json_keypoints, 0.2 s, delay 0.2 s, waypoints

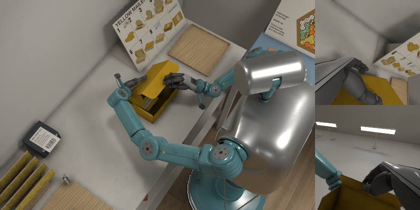R 469 4 1002, 80 57 -20, 24 0 97, 0, tips 15 43 124, 21 56 125, 4 58 124. L 615 8 909, -24 -95 -19, -57 -2 82, 81, tips 15 1 125, 21 -95 125, 4 -95 125. Base. Camera 42 718 2365, 26 -39 -88, -82 -57 1
{"right": {"points": [373.5, -64.6, 1025.9, 466.7, 3.9, 992.2, 471.5, 3.9, 1011.6], "thumb": [15.2, 42.8, 123.6], "index": [20.7, 55.5, 125.4], "middle": [4.0, 58.3, 124.2]}, "left": {"points": [644.2, 122.4, 931.3, 586.4, 7.3, 950.5, 643.9, 9.0, 867.4], "thumb": [15.3, 1.2, 124.6], "index": [21.2, -94.5, 125.3], "middle": [4.4, -95.1, 125.3]}, "base": [0.0, 0.0, 0.000]}

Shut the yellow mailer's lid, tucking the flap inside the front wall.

{"right": {"points": [361.5, -63.9, 999.9, 454.8, 4.4, 966.2, 459.6, 4.5, 985.6], "thumb": [17.2, 56.0, 118.3], "index": [20.1, 44.4, 121.1], "middle": [4.1, 56.4, 123.6]}, "left": {"points": [643.5, 120.8, 933.5, 581.7, 7.0, 947.3, 643.8, 8.5, 867.6], "thumb": [15.6, 1.0, 124.0], "index": [21.1, -94.0, 125.3], "middle": [4.5, -95.3, 125.3]}, "base": [-0.3, 0.2, 0.000]}
